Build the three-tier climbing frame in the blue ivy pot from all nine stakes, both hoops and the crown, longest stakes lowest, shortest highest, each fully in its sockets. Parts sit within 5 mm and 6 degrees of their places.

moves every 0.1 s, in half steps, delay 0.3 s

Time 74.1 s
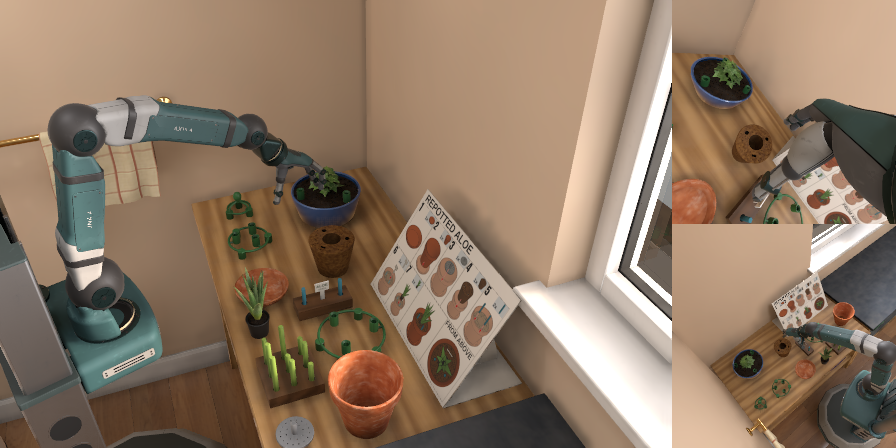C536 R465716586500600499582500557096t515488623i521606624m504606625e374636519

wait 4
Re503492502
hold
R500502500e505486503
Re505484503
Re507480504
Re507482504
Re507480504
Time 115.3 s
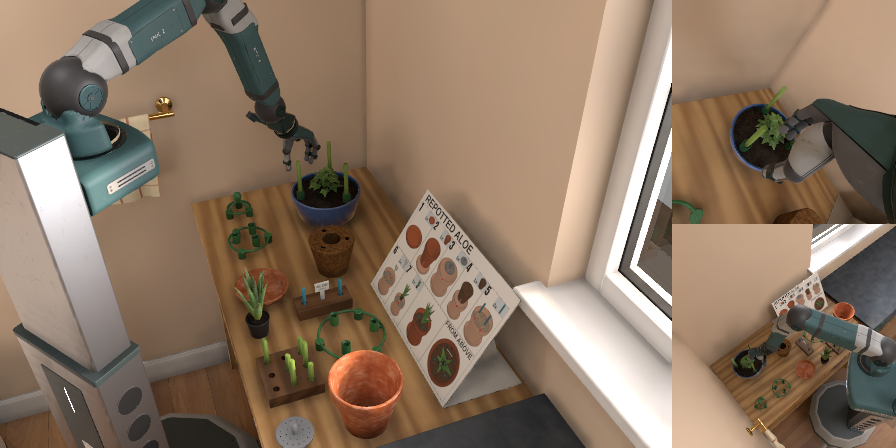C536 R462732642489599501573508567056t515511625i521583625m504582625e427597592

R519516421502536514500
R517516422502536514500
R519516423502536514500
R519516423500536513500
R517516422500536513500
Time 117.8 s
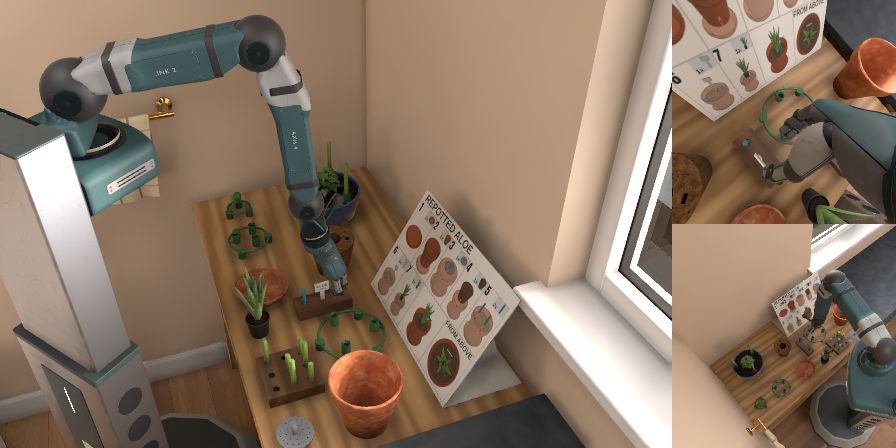C536 R483751548486582555546554430057t515511625i521583625m504583625e457606537

R511514430504538507500
R512514431502536506500
R512514431502536509500
R509520437502536509500
R509528445501532507500
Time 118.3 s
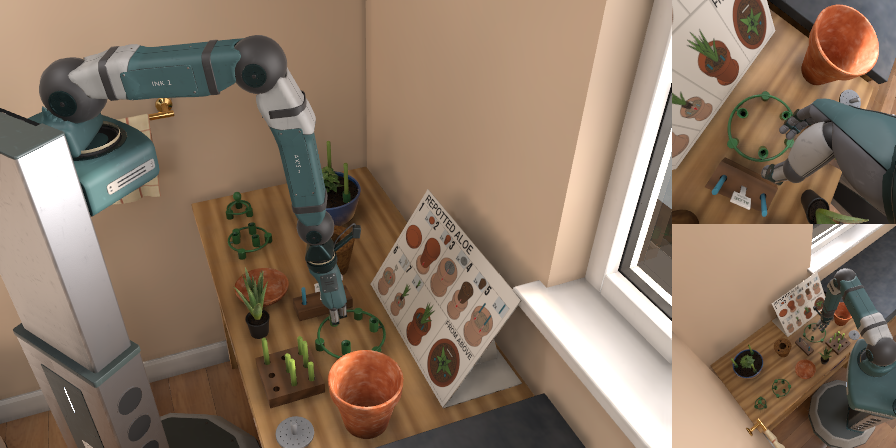C536 R487755530500581559514559420057t515511625i521583625m504583625e458610523

R504540462502526506500
R503546479501518504500
R502530490500510503500
R500510497
R500500500
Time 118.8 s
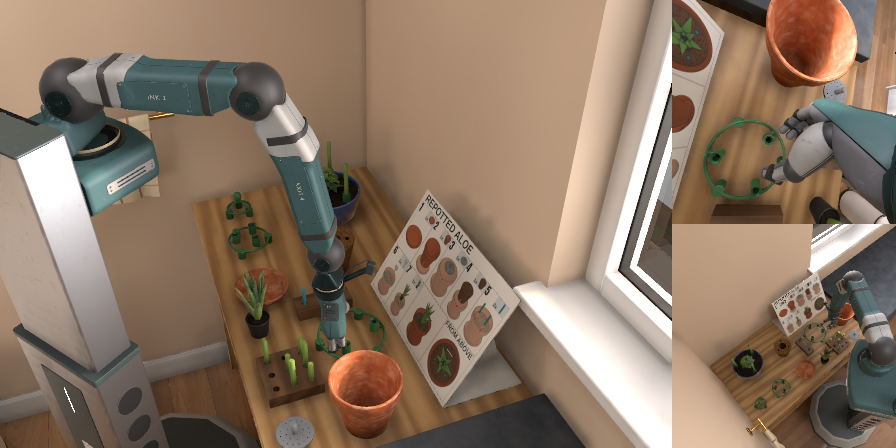C536 R490761515513580559485560422057t515511625i521583625m504583625e457618513

hold
R500500500500500500500
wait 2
R504516502
R507532505
R505542503500498500500
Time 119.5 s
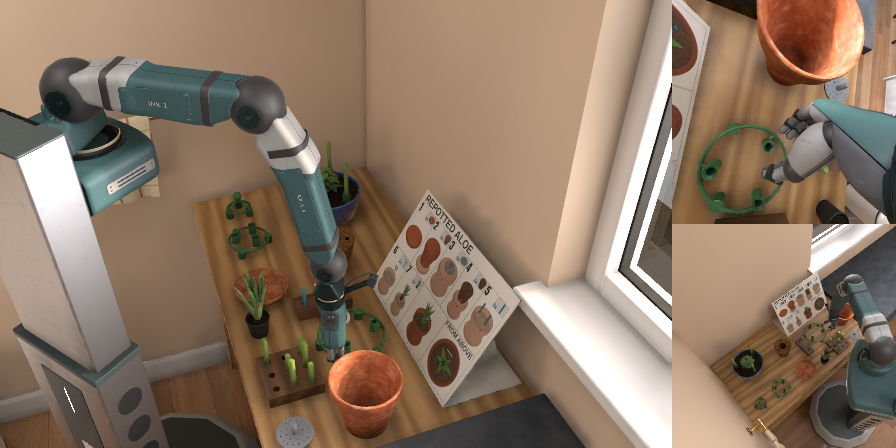C536 R490766514514580558481560422057t515511625i521583625m504583625e457622512

R504544502
R500538500
R500528500
R500514500
hold
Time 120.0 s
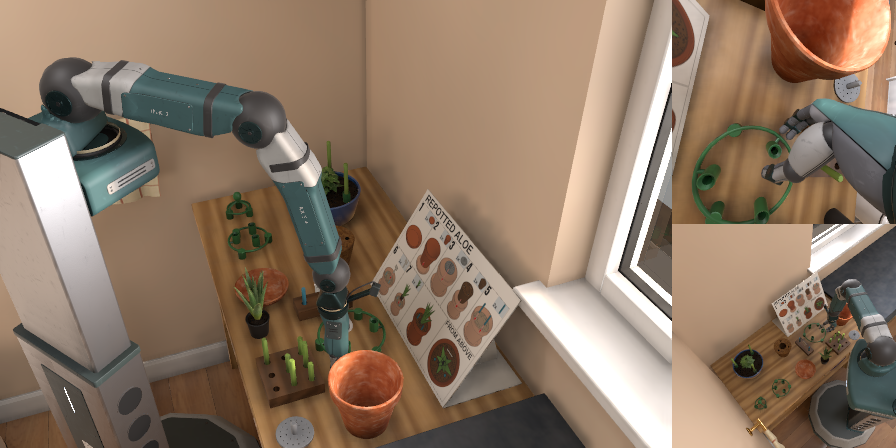C536 R491774514513580559482560422057t515511625i521583625m504583625e457631513

hold
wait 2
Rt500505500i500495500m500495500
hold
Rt500505500i500495500m500495500
Rt500504500i500495500m500495500
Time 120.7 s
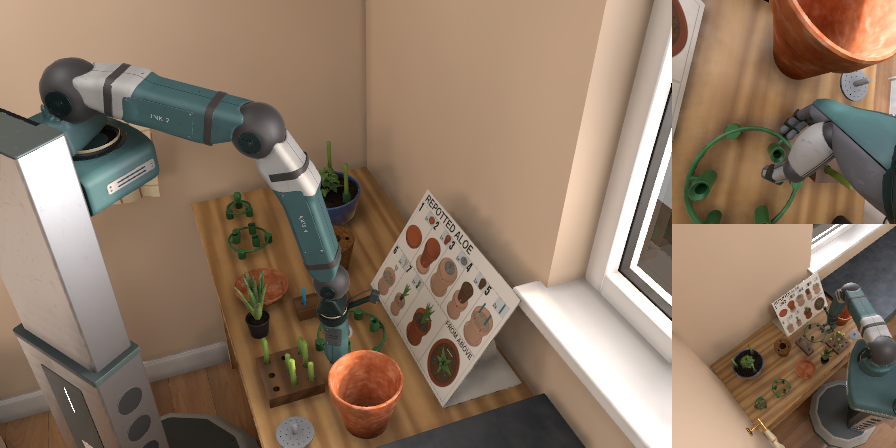C536 R491777514514580559482560422057t515511625i521583625m504583625e456635513

Rt500504500i500495500m500495500
Rt500504500i500495500m500495500
Rt500499500i501500500m500495500
Rt500503500i500499500m500499500
Rt501507499i500496499
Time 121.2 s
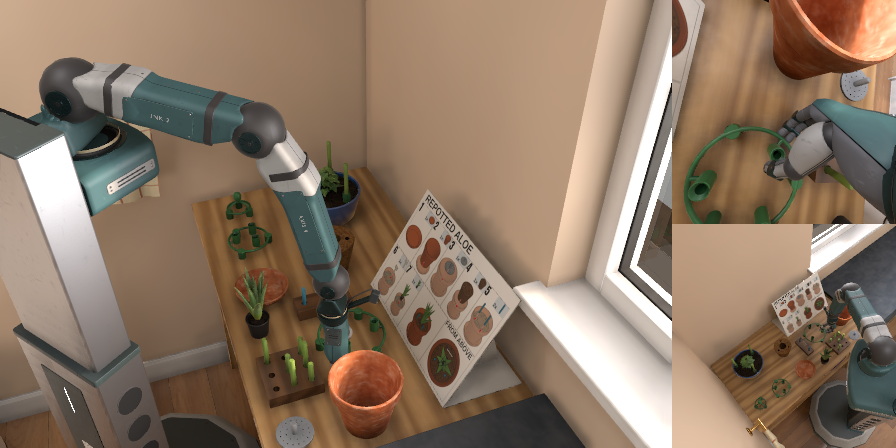C536 R491777514514580559482560422042t515517625i521575625m504574625e456635513

Rt501510498i500495499
R500496500t500510498i500494499m500497499
R500490500t500508499m500496499
R500470503500502500500
R498444504500504500500
R499420517500506500500
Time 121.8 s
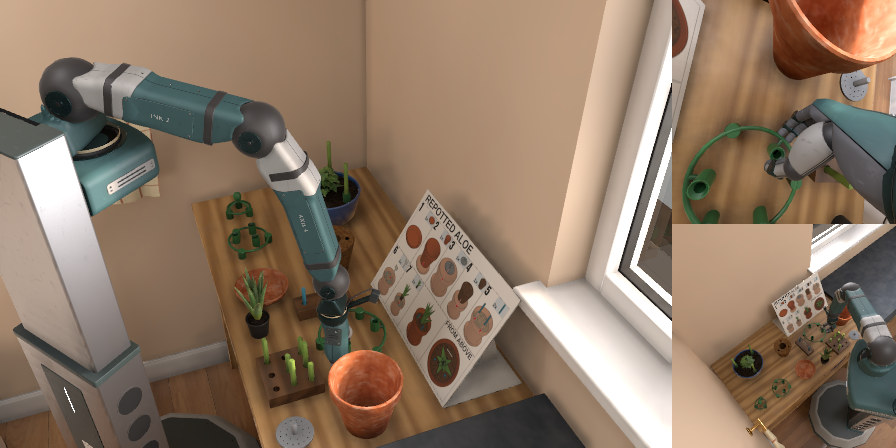C536 R491777514514580559482560422040t515519624i521574625m504574626e456634513

R496410538500506500500
R494414561
R492430583
R491448597500496503500
R489462604500492503500
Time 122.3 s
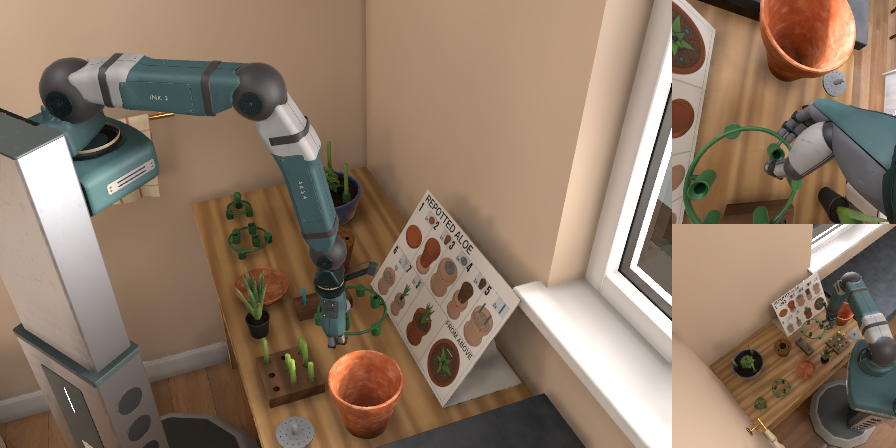C536 R491759520517580558479560423041t515518624i521574625m504574625e458618516

R490468608500492500500
R490470608500492500500
R490470608500492500500
R490470606500492500500
R490468606500492500500
